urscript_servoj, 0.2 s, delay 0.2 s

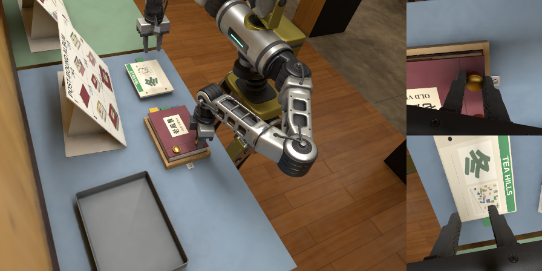R joints 114 69 -104 135 -78 90 -22, 307 -239 141, 0 0 -100, 100 -6 0, 40. L joints 89 56 -94 132 87 -87 54, 322 185 72, 0 0 -100, 37 93 0, 24. Torso joints 387. Base. Camera 759 708 906, -42 -49 -76, -86 49 16
servoj([1.9858, 1.1974, -1.8201, 2.3515, -1.3655, 1.5635, -0.3756]) # right
rq_move(163) # right
servoj([1.5566, 0.9802, -1.6352, 2.2998, 1.5146, -1.5203, 0.9448]) # left
rq_move(200) # left
set_torso([0.387])
set_base([0.000, 0.000, 0.0000])

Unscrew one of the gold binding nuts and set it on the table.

servoj([1.9843, 1.1976, -1.8214, 2.3519, -1.3678, 1.5620, -0.3756]) # right
servoj([1.5528, 0.9803, -1.6335, 2.2993, 1.5126, -1.5203, 1.8464]) # left
rq_move(219) # left
